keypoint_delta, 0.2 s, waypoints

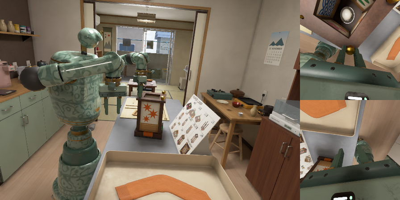R -144 285 702, 0 100 0, -93 0 -38, 40. L -42 284 1003, -1 100 0, 26 0 -96, 24. Base. Camera 1405, 2 30 95, 100 -7 0

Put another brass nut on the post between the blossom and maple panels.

R500500500 L500501501483501508522501490 B500500500
